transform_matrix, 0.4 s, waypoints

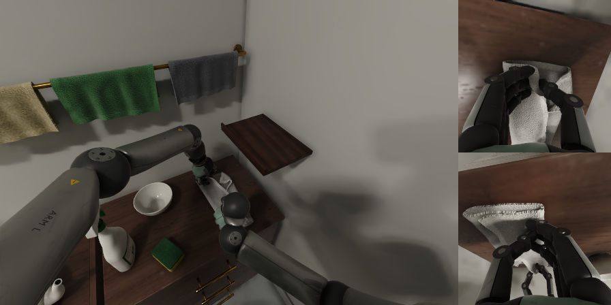R 496 -48 36, 35 9 -93, -30 95 -2, 0, tips 0 -5 144, 23 -5 144, 0 8 149, -23 -3 144. L 710 6 41, 22 -15 -96, 35 -91 22, 12, tips 0 14 145, 23 -13 147, 0 -16 147, -23 -12 146. Base. Head -8 42. Camera 138 -12 706, 73 -10 -67, -14 -99 0
right matrix: -0.886 -0.301 0.353 0.496 -0.288 0.953 0.091 -0.048 -0.364 -0.021 -0.931 0.036; gripper: 0.000; thumb: 0.000 -0.005 0.144; index: 0.023 -0.005 0.144; middle: 0.000 0.008 0.149; ring: -0.023 -0.003 0.144
left matrix: 0.912 0.348 0.218 0.710 0.384 -0.911 -0.150 0.006 0.146 0.221 -0.964 0.041; gripper: 0.012; thumb: 0.000 0.014 0.145; index: 0.023 -0.013 0.147; middle: 0.000 -0.016 0.147; ring: -0.023 -0.012 0.146
base: 0.000 0.000 0.000
head: -0.140 0.732

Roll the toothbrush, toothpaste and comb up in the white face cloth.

right matrix: -0.886 -0.301 0.353 0.493 -0.288 0.953 0.091 -0.041 -0.364 -0.021 -0.931 0.036; thumb: 0.000 0.005 0.140; index: 0.023 -0.005 0.145; middle: 0.000 -0.005 0.144
left matrix: 0.910 0.346 0.227 0.710 0.384 -0.911 -0.152 0.005 0.154 0.226 -0.962 0.049; gripper: 0.036; thumb: 0.000 0.028 0.145; index: 0.023 -0.026 0.147; middle: 0.000 -0.027 0.147; ring: -0.023 -0.026 0.147
